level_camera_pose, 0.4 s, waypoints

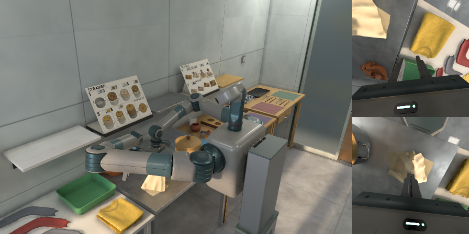R -110 1004 1468, 0 100 0, -52 0 -85, 2. L -273 948 1304, -25 97 5, -17 0 -99, 40. Base. Camera 1126, 1 40 92, 100 -1 0
R472751617500600500448500415002 L432737576475597505483500401040 B500500500

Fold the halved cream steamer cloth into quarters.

R472735618501600500460500408000
